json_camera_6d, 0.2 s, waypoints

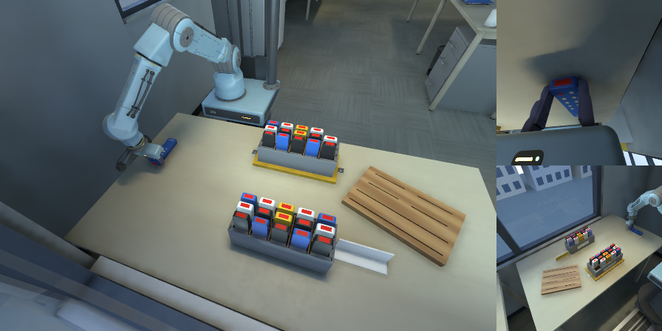R -369 -26 853, 12 50 86, -95 -20 24, 39. Base. Camera 624, -5 -66 -75
{"arm": {"position": [-0.369, -0.026, 0.853], "rotation": [-0.291, 0.846, -0.447, -0.950, -0.198, 0.243], "gripper": 0.039}, "base": [0.000, 0.000, 0.000]}

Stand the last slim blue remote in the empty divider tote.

{"arm": {"position": [-0.367, -0.031, 0.847], "rotation": [-0.290, 0.847, -0.446, -0.950, -0.197, 0.244], "gripper": 0.030}, "base": [0.000, 0.000, 0.000]}
